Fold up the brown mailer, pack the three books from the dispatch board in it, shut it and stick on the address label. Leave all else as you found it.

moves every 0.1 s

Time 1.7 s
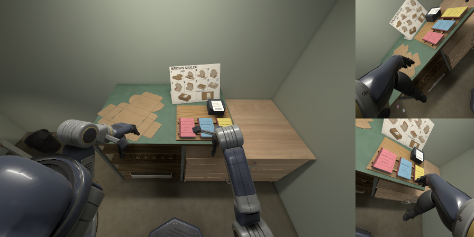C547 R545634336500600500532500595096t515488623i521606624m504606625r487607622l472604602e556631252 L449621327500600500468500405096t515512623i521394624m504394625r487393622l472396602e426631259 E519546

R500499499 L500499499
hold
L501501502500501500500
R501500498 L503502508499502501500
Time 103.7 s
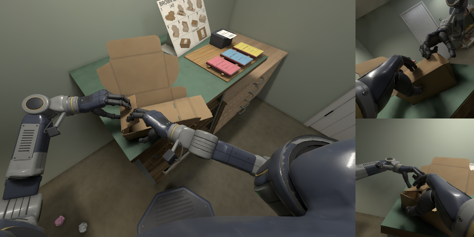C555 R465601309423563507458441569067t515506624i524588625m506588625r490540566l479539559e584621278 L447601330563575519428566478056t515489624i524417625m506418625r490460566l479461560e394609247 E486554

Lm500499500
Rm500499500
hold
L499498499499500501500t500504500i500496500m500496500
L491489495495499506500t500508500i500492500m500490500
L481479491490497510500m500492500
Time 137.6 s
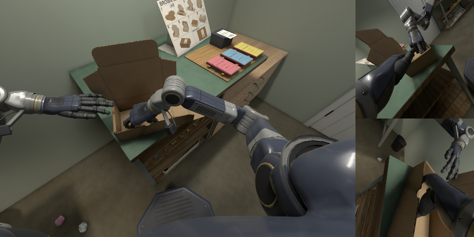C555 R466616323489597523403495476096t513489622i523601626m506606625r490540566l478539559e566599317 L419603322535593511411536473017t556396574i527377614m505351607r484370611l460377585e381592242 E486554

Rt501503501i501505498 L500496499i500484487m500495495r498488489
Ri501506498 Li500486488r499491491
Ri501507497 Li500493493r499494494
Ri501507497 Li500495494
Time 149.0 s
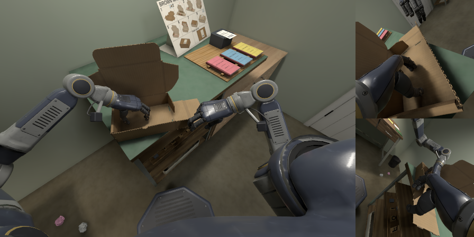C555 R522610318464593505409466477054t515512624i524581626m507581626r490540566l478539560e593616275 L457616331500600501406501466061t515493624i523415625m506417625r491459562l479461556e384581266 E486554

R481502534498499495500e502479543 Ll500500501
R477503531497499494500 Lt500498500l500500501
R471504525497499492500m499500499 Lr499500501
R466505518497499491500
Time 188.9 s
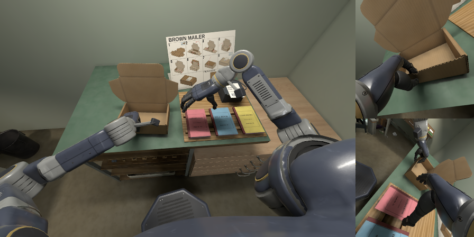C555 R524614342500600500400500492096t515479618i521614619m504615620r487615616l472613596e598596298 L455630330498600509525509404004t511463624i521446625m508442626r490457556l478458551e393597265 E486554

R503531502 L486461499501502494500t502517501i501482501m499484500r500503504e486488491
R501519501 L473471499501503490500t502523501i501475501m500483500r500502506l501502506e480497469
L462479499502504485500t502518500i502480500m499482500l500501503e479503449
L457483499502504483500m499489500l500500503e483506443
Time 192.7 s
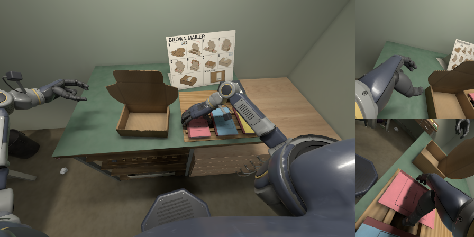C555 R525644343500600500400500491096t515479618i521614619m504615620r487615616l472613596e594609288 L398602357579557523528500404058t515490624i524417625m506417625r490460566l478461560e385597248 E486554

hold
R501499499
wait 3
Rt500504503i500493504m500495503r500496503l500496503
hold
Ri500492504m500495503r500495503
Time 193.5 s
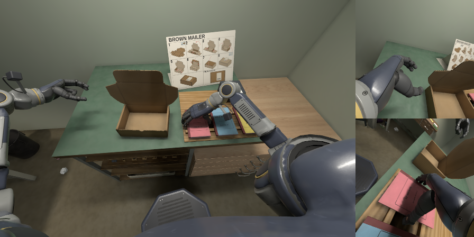C555 R525643343500600500400500491096t515481620i521610622m504611623r487613619l472610599e594609288 L398602357579557523528500404058t515490624i524417625m506417625r490460566l478461560e385597248 E486554

Rt500505503i500493503m500495503r500494503l500493505
Rt500501500i500498501m500495502r500494502
Ri500499500m500495501r500495501
Rm500495500r500496500l500498501
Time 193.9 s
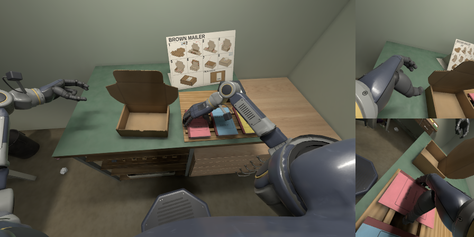C555 R525643343500600500400500491096t515481620i521607624m504605625r488606621l472603603e594609288 L398602357579557523528500404058t515490624i524417625m506417625r490460566l478461560e385597248 E486554

Rm500495500r500494500
R501500499m500495500r500494500
Rm500495500r500494500
Rt500507502i500496501m500499500r500499501l500496502
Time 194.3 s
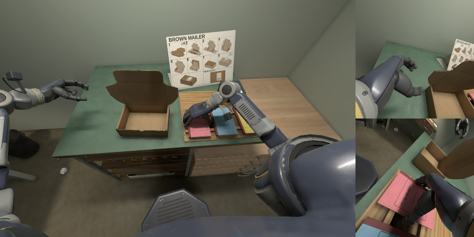C555 R525643343500600500400500492096t516480619i521606624m504601625r488600621l472602603e594609288 L398602357579557523528500404058t515490624i524417625m506417625r490460566l478461560e385597248 E486554

Rt499517505i500492503m500498501r500498501
Rt498525506i500488503m500495501r500497501
Rt498525505i500488503m500493500
hold
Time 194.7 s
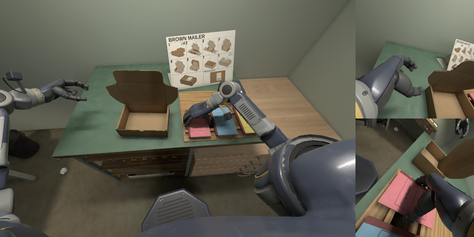C555 R525643343500600500400500492096t516483621i521604625m504602625r487602621l472598605e594609288 L398602357579557523528500404058t515490624i524417625m506417625r490460566l478461560e385597248 E486554

Rt498523504i500488503m500492500
Rt498521504
hold
hold
R499495499
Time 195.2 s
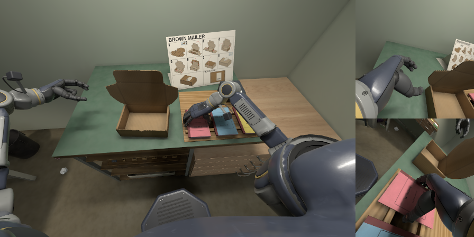C555 R525643343501600500400501492096t516484621i521605624m504602625r487602621l472598605e594608288 L398602357579557523528500404058t515490624i524417625m506417625r490460566l478461560e385597248 E486554

R499487499
R500469499
R500453498500501501500t497521504r501494501
R496453497500504501500e506481515
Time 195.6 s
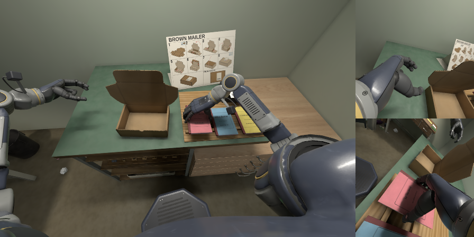C555 R525634343500600500400500492096t516484621i521605624m504602625r487602621l472598605e596605292 L398602357579557523528500404058t515490624i524417625m506417625r490460566l478461560e385597248 E486554

R492464496500507500500
R486478495500512500500
R481489493500517500500
R479495492500519500500
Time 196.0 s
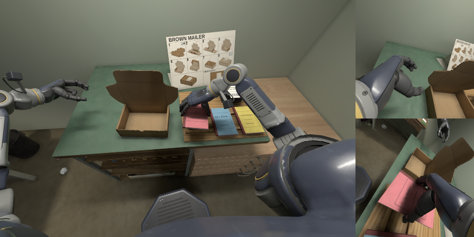C555 R519620341500600500401500510096t515484621i521605624m504602625r488602621l472598605e596602295 L398603357579557523528500404058t515490624i524417625m506417625r490460566l478461560e385597248 E486554

R479496492500519500500
R479496492501519500500
R479496493501519501500t497520504m501491501e493502506
R479496492500519501500
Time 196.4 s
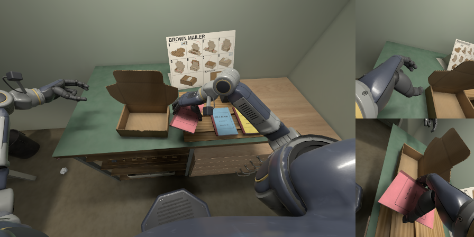C555 R511619338500600500406500535096t515484621i521605624m504602625r488602621l472598605e594603296 L398603357579557523528500404058t515490624i524417625m506417625r490460566l478461560e385597248 E486554

R479496492500519500500
R479496492500519500500
R479496492500519500500
R479496492500519500500
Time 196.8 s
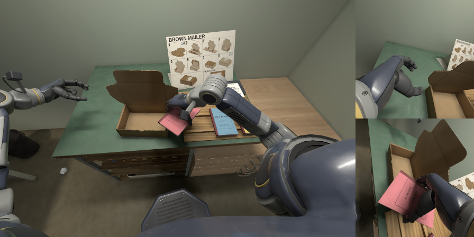C555 R501618335500600500420500560096t514484621i521605625m505602625r488602621l472598605e587604302 L398602357579557523528500404058t515490624i524417625m506417625r490460566l478461560e385597248 E486554

R478496493500520501500
R476497495500520501500
R474497497500519500500
R471498501500519500500t499520504m500491501r500494501e459490525
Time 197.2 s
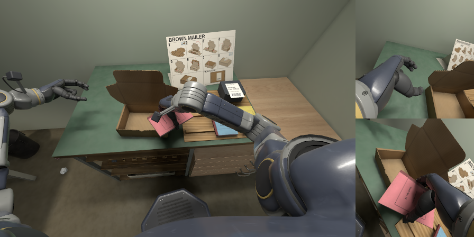C555 R491616333500600500441500581096t514484621i521605625m505602625r488602621l472598605e573603311 L398602357579557523528500404058t515490624i524417625m506417625r490460566l478461560e385597248 E486554

R468499504500519500500e456488523
R466499506500519500500
R465499507501519500500
R464499508501519500500
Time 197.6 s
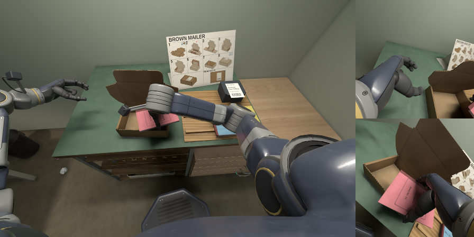C555 R474616336500600500471500596096t515484621i521605624m504602626r488602621l472598605e553598319 L398602357579557523528500404058t515490624i524417625m506417625r490460566l478461560e386597248 E486554

R464499508500519500500
R464499508500519500500
R467499507501517501500e456485499
R480498504501511501500
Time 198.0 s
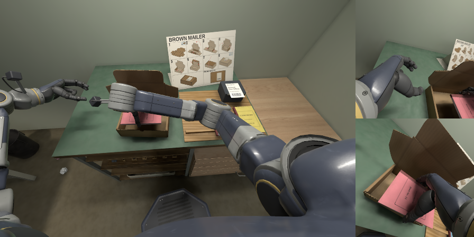C555 R458616339500600500499500600096t515484621i521605624m504602626r488602621l472598605e532593320 L398602357579557523528500404058t515490624i524417625m506417625r490460566l478461560e386597248 E486554

hold
R502499499t499519503r500493502
hold
hold
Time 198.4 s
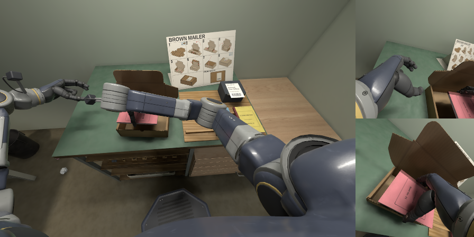C555 R457616340500600500502500600096t516485621i521605624m504602626r488602622l472598605e529592320 L398602357579557523528500404058t515490624i524417625m506417625r490460566l478461560e386597248 E486554

Rt498518503r500494501
R501510505
R503528515
R504540518
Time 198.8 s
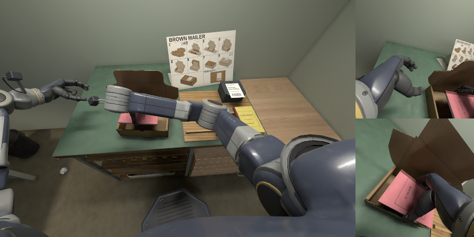C555 R457622343500600500502500600096t516485621i521605624m504602626r488603622l472598605e532594319 L398602357579557523528500404058t515490624i524417625m506417625r490460566l478461560e386597248 E486554

R503542511e509515493 L502499499
R502541503t497517503i500486503m500490500e507514493
R501540500
R501533500
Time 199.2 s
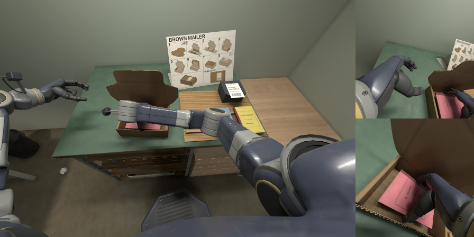C555 R457638346500600500502500600096t516484621i521604624m504602625r488602622l472598605e535601316 L398603356579557523528500404058t515490624i524417625m506417625r490460566l478461560e386597247 E486554

R501522500
R502511499
Rt496518503i500488503m500492501
R501503499
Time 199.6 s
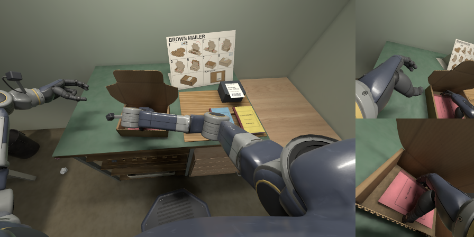C555 R457646347500600501502499600096t516484621i521604624m504602625r488602622l472598605e535604315 L398602357579557523528500404058t515490624i524417625m506417625r490460566l478461560e386597248 E486554

hold
hold
Rt498508502i500494502m500495501r500497501
Rt500499500i500499500m500499500r500499500
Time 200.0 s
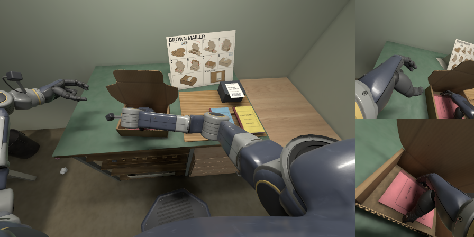C555 R457646347500600502502498600096t516485621i521605624m504603625r487603621l472598605e535604315 L398602357579557523528500404058t515490624i524417625m506417625r490460566l478461560e386597248 E486554

Rt500498498i500501500m500501500r500501500l500502499
Rt499497498i500501500m500503500r500503500l500503498
R502502499t499496497i500503499m500504500r500504500l500505497
Ri500503499m500505500r500504499l500503498
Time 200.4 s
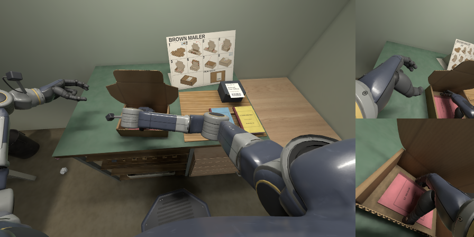C555 R457647347500600502502498600096t515481619i521607624m504603624r487606621l472601604e535604314 L398602357579557523528500404058t515490624i524417625m506417625r490460566l478461560e386597248 E486554

Rt500498499m500506500l500501500
Rt500498499m500507500
R502502499m500507500
Rt500498499
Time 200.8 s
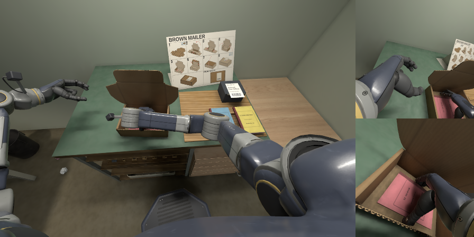C555 R457647347500600501502499600096t515480618i521610623m504608624r487608621l472602604e535604314 L398602357579557523528500404058t515490624i524417625m506417625r490460566l478461560e386597248 E486554

R502502500t500497499m500504500
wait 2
Rt500497498
R502490499
R502470499e497487509
